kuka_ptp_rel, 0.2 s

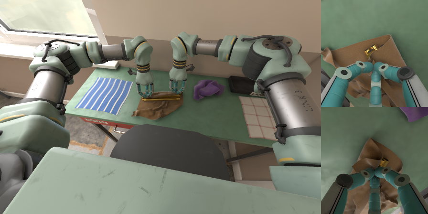R joints 96 6 -106 71 -102 100 20, 520 -3 791, -17 -4 -99, -97 -18 17, 1, tips 0 -9 148, 9 4 149, -5 4 148. L joints 88 35 -93 99 -117 107 40, 471 156 785, -16 -4 -99, 97 18 -17, 0, tips 0 7 146, 7 -7 146, -6 0 146. Torso joints 225. Base. Head 10 56. Camera 97 13 1249, 55 10 -83, 17 -99 0

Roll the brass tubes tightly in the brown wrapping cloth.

R: PTP_REL {A1 -0.06, A2 -0.33, A3 -0.18, A4 -0.92, A5 0.29, A6 0.42, A7 -0.85}
R: GRIP(50.6)
L: PTP_REL {A1 -0.07, A2 0.03, A3 -0.04, A4 -0.09, A5 0.00, A6 -0.07, A7 -0.10}
L: GRIP(40.6)
